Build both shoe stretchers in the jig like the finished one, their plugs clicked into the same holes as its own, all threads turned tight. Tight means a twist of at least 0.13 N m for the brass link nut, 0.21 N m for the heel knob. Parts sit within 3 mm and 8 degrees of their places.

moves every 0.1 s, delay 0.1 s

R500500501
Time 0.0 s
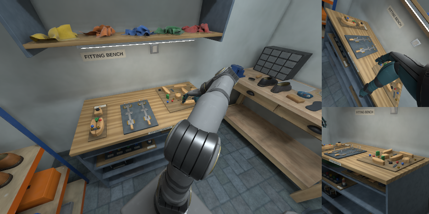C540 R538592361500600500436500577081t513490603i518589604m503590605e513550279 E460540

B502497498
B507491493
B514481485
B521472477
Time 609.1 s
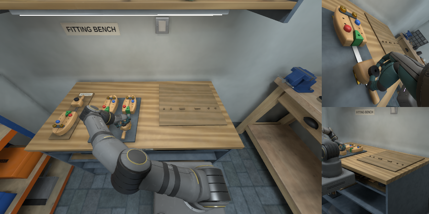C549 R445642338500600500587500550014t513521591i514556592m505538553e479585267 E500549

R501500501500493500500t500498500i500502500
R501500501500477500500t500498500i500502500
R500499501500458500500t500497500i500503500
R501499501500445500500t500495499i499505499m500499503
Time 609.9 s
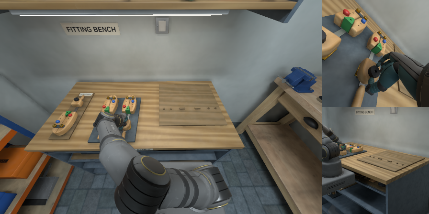C549 R445642338500600499514501599024t513514590i513563591m505537558e490568257 E500549

R500501501500442500500m500499503
R499499501500447501500m500500502e542476541
R499498501500453501500
R500498501500457501500m500500501e533492540
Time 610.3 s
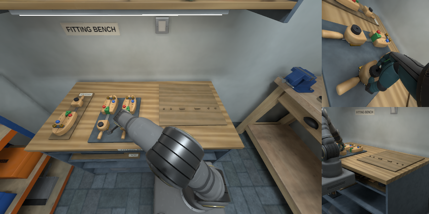C549 R444643338501600499446501584022t513515591i514563591m505537562e505556267 E500549

R500498502500458501500
R500498502500458501500
R499497502499455501500
R499498501499449501500e513513540
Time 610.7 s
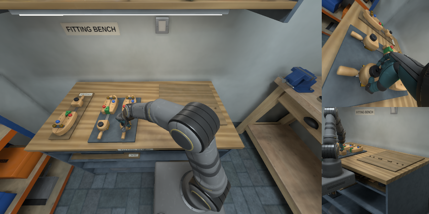C549 R444643338501600501411501545022t513515591i514563591m505536562e517554282 E500549

R499499500499444501500
R499499500498441501500
R500499500498441501500
R500500500499441501500
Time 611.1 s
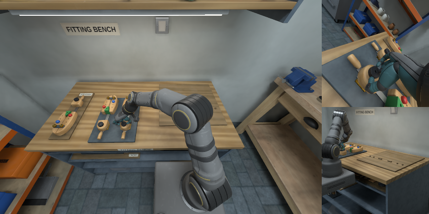C549 R444642338501600501403501477022t513515591i514563591m505536562e520560296 E500549

R501500499499441501500
R501500499500441500500
R502500499500451500500
R502500500500471500500
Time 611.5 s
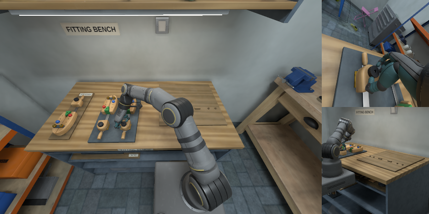C549 R444642338499600500444500417022t513515591i514563591m505536562e513575308 E500549

hold
R501499500500498499500
hold
hold
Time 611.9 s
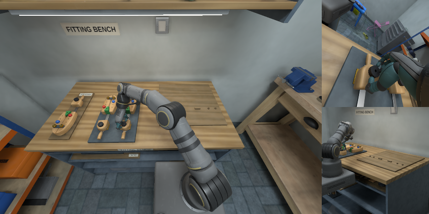C549 R444643338500600500459500409022t513515591i514563591m505536562e508582310 E500549

hold
Rt501505500i501495500
hold
R501499500500501501500i501495500
R501499500500502501500t500501500i500495500
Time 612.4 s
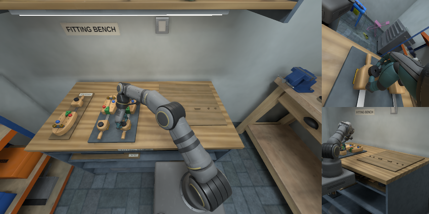C549 R444643338500600500459500409017t514518591i514560591m505536562e508582310 E500549

R501499500500503500500t500497500i500495500
R501499500500508500500t500499499i500499499
R501499501500524500500t500504498i500497498m500500499
R501499501500542500500t501508498i501494497m500500497e523463485
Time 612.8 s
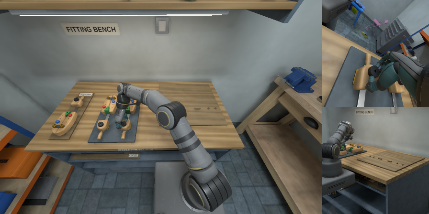C549 R444642337500600500455500410016t514517591i514556592m505536562e509581310 E500549

R502499501500554500500t501506499
R502499501499558500500t501507498i501492497m500500497
R502499501500559501500t501508498m500500497
R502499500500559500500i502491497
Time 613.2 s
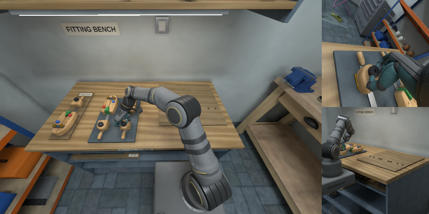C549 R444642338500600500413500451014t514520590i514556591m505537559e517567303 E500549

R502499500500559500500m500500497
R502500500500558500500
R502500499500552500500
R501500499500546500500m500500498
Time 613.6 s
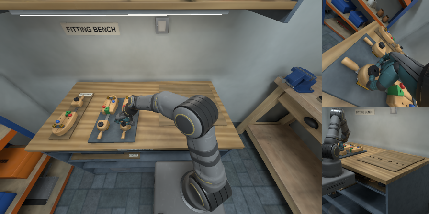C549 R444642339501600500403501523014t514520591i515557592m505537556e520556289 E500549

R501501499500542500500
R500501499500541500500
R500501499500541500500m500501498e468506459
R500500499500544500500
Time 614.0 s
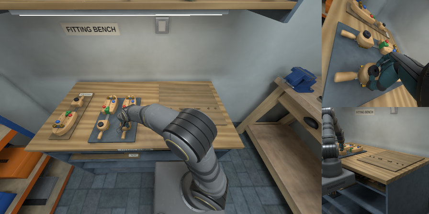C549 R445643338500600499430501572014t514520591i515557592m505537554e512554275 E500549

R500500500501550499500
R500499500501555499500e455529461
R499499500502558499500
R499499500501559499500
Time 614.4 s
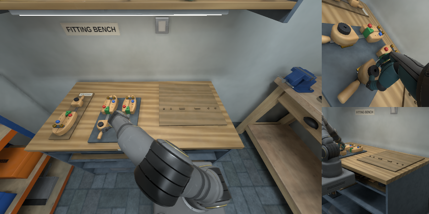C549 R445643338499600498484502599014t514520591i515556592m505538552e498560261 E500549

R499499500501559499500
R499499499500559499500
R499499500500559499500
R500500499500551499500
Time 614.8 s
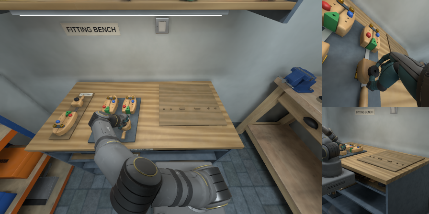C549 R445643338499600500555501584014t513520591i515556592m505538552e485574259 E500549

R500500500500532499500
hold
hold
hold
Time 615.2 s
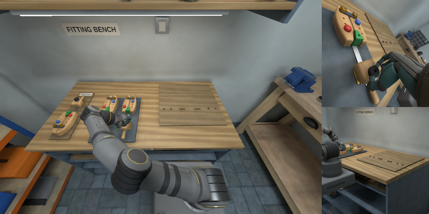C549 R445643338499600500587501550014t513520591i515556592m505538552e480584267 E500549

R501500501500500500500
hold
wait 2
R500500501500499499500t502506497i501493497
R500500501499498499500t500502499i500498499
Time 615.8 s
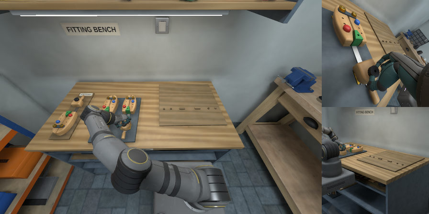C549 R445643338499600500587501549014t513520591i515556592m505538552e480584267 E500549

R500500501499497499500t500499500i500501500
R500500501500493499500t500498500i500501500
R501500502500476499500t500497500i500502500
R501500501500458500500t500497500i500503500
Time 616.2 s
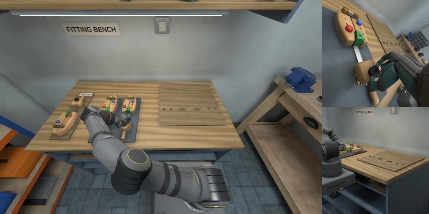C549 R445643338500600500584500555016t513519591i515558592m505538552e480584267 E500549

R501499501500445500500t499495500i499506500m500499502
R501499500500442500500t500496499m500500505
R500499501500441500500t501499499i499503499m500500505
R500500501500441500500m500500505
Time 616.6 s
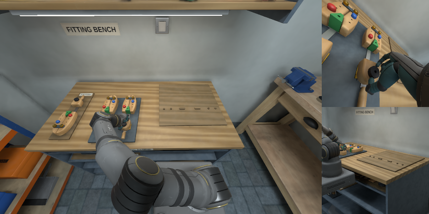C549 R445643338500600499532501595024t513514591i514563592m505537556e487571258 E500549

R500501501500441500500t501502500m500500505
R500501500500442501500m500499504
R499499501500447501500
R499498501500453501500i500500501e538485542
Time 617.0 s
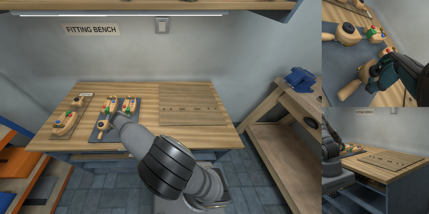C549 R445643338501600499460501592022t514515590i514564591m505536561e502558264 E500549

R499498502500457501500m500500501e532492540
R500498502500458501500
R500498502500458501500e525503539
R499498501499455501500
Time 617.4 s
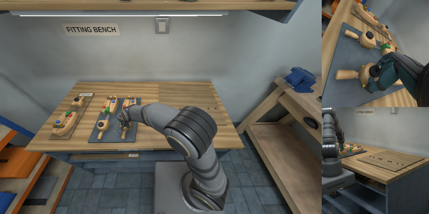C549 R445643338501600500418501557021t514516591i514564592m505536562e514554279 E500549

R499499500499449501500
R499499500498444502500
R499499500498441502500
R499499500498441501500
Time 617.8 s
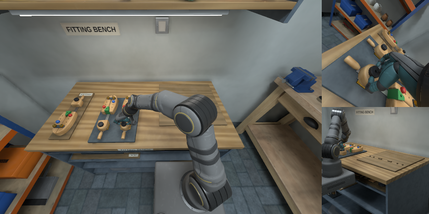C549 R444643338501600501400501496021t514516591i514564592m505536562e520558293 E500549

R500499500499441500500
R501500500499441500500
R502500499500441500500
R503500499499451500500
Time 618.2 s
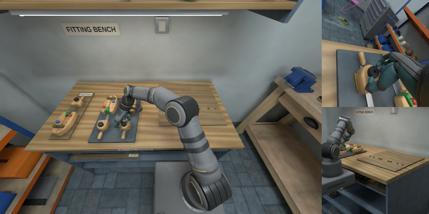C549 R444642338500600500430500428022t514516591i514564592m505536562e516571306 E500549

R502500499500471500500
hold
R501499500500498500500
hold
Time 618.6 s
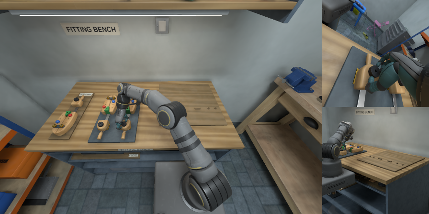C549 R444643338500600500459500409022t514516591i514564592m505536562e509582311 E500549

hold
hold
Rt500505500i500495500
R501500500500501500500
Ri500495500
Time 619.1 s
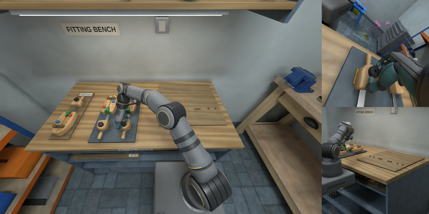C549 R444643338500600500459500409020t514517591i514563592m505536562e508582311 E500549

R501499500500502500500t500498500i501495500
R501499500500503500500i500499500
R501499500500508500500t500502499i500497498m500500499
R501499501500524500500t500506498i501494497m500500497e513477492
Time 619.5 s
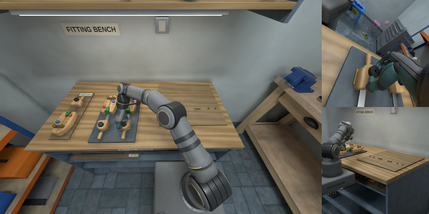C549 R444643338500600500457500410017t514517591i514558592m505536562e509582311 E500549

R501499501500542500500t501508498i502492497
R501499501500554500500i501493497m500500497
R501499501500558500500t502509498i501492497m500500497
R501499501500559501500
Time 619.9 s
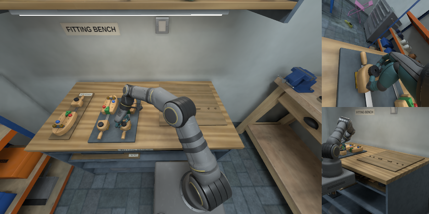C549 R444643338500600500423500436014t513519590i515556591m505536559e515571306 E500549

R502499500500559501500m500500497
R502500500500559500500
R502500500500558500500
R501500500500553500500m500500498
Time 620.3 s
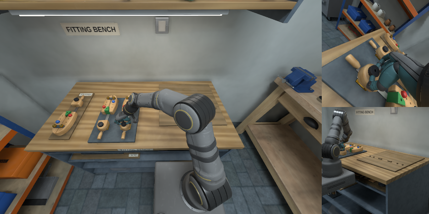C549 R444643338500600500400500505013t513520591i514556591m505536556e521558293 E500549

R501500500500547500500
R500501500500543500500
R500501499500542500500m500501499e470501459
R500500499500542500500
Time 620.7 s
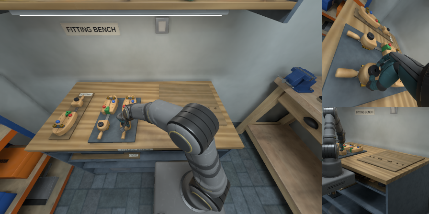C549 R445643339500600499422501563013t514520591i514556591m505536554e514554279 E500549

R500501500501544499500
R500500500501550499500
R500499500502555499500
R499499501502558499500e456537472
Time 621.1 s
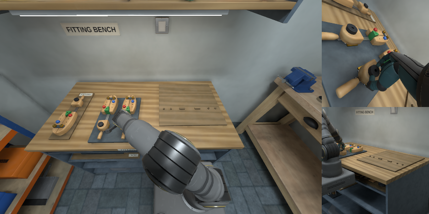C549 R445643338500600498468502595014t514520591i514556591m505537553e502558264 E500549

R499499501501559499500
R499499501501559499500
R500500501501559499500
R500500501500559499500
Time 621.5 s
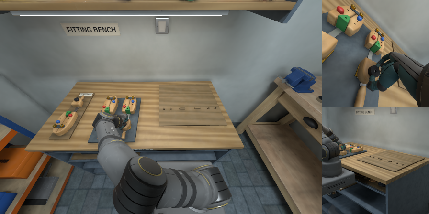C549 R445643338499600499540501592014t513520591i514556591m505537553e487571258 E500549

R500500500500550499500
R500500501500530499500
hold
R501500501
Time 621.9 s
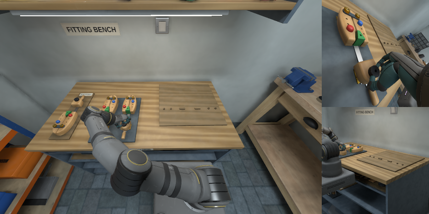C549 R445643338500600500586500552014t512520591i514556591m505537553e480584267 E500549

hold
Rt504508496i501492498m500501499
R501500501500500500500
hold
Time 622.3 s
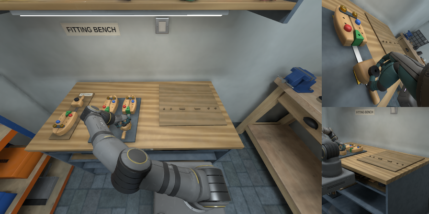C549 R445643338500600500586500550014t513520591i514556591m505538553e479584268 E500549

hold
hold
Rt502506497i501495498
R500500502499499499500t500501500i500499500
R500500502499497499500t500499500i500501500
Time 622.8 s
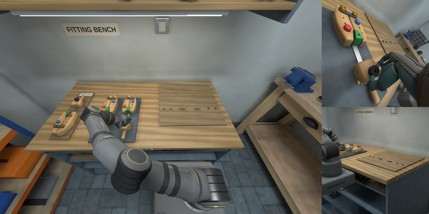C549 R445643338499600500587501550014t513520591i514556592m505538553e479584267 E500549

R501500502500493499500t500498500i500501500
R501500502500476500500t500497500i500502500
R501500501500458500500t500497500i500502500
R501499501500445500500t499495499i499505499m500499502
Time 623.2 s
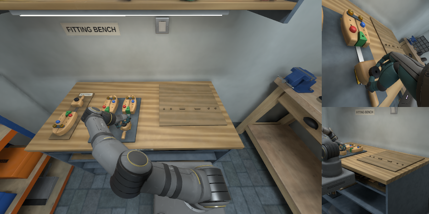C549 R445643338499600500576500565018t513517591i514559592m505538553e480582265 E500549

R501499500500442500500t499496499m500499506
R500499501500441500500t500499500m500498506
R500500500500441500500t501501500i500501500m500499506
R500501501500441500500t501502500m500500504
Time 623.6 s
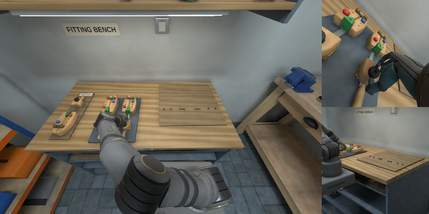C549 R445643338500600499514501599023t513514591i514563591m505536558e490568258 E500549

R500501500500442501500m500500503
R500500501500447501500
R499499501500452501500m500500501e538485542
R499499501500456501500i500501501
